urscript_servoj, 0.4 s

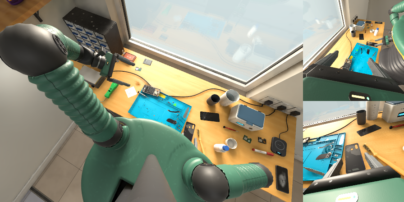R joints 66 110 -6 141 125 98 -60, 250 -196 36, 82 5 -57, 6 -100 0, 82. L joints 48 17 -2 122 46 77 20, 369 283 373, 31 -72 -62, -95 -21 -22, 110. Torso joints 709. Camera 82 23 920, 33 15 -93, 41 -91 0
servoj([1.1461, 1.9205, -0.1070, 2.4551, 2.1840, 1.7163, -1.0484]) # right
rq_move(65) # right
servoj([0.8393, 0.3046, -0.0434, 2.1211, 0.8108, 1.3489, 0.3448]) # left
rq_move(0) # left
set_torso([0.709])

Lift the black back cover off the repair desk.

servoj([1.1682, 1.9305, -0.1283, 2.4460, 2.1614, 1.7112, -1.0543]) # right
servoj([0.8390, 0.3050, -0.0432, 2.1216, 0.8115, 1.3478, 0.3446]) # left
